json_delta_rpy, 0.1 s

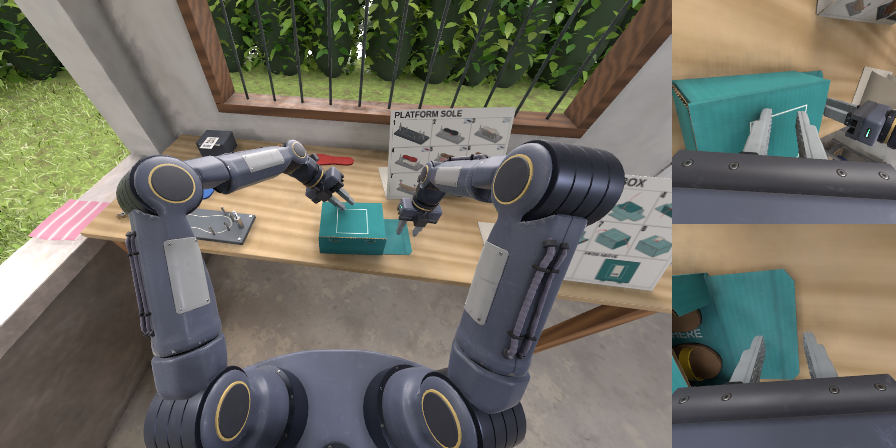R 510 -229 32, 0 12 -99, -4 -99 -12, 42. L 567 -34 101, -2 -67 -74, -3 -74 67, 26. Base. Head 0 51. Camera 48 0 634, 63 0 -77, 0 -100 0

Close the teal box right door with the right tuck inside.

{"right": {"position": {"x": 0.2, "y": 0.4, "z": -3.7}}, "left": {"grip": 0.25}}
